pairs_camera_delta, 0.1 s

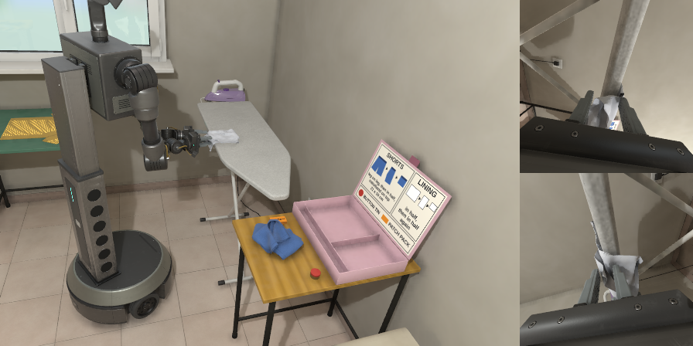R -277 -177 2061, 79 -19 58, -17 84 51, 24. L -313 -209 2154, 97 0 24, 13 -85 -52, 46. Base. Camera 1049, 9 -84 -53

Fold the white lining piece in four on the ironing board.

R: position x=+0 y=+1 z=-1 rotation rx=+0.0 ry=-0.1 rz=+0.1 grip=-10 | L: position x=-3 y=-2 z=-3 rotation rx=+0.0 ry=-0.1 rz=+0.1 grip=-13 | base forward=+0 left=+0 turn_left=+0.0
